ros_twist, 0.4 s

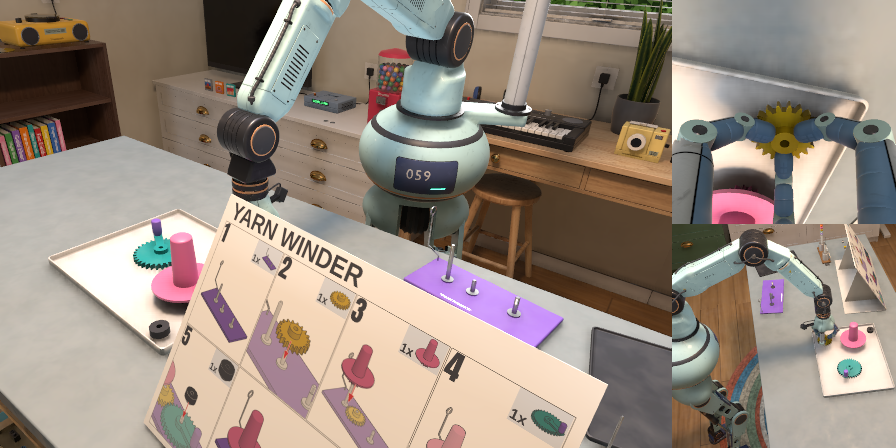R 475 -319 13, 1 0 -100, 78 62 0, 22, tips 0 -18 132, 16 10 132, -18 10 133. Base. Camera 1210 -110 515, -88 -8 -47, -11 99 4

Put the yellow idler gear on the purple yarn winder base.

twist: {linear: {x: 0.000, y: 0.000, z: 0.000}, angular: {x: 0.00, y: 0.00, z: 0.00}}
gripper: {position: 0.003}
thumb: {thumb_x: 0.000, thumb_y: 0.016, thumb_z: -0.009}
index: {index_x: -0.021, index_y: -0.013, index_z: -0.016}
middle: {middle_x: 0.023, middle_y: -0.013, middle_z: -0.016}
cmd_vel: {linear: {x: 0.000, y: 0.000}, angular: {z: 0.000}}
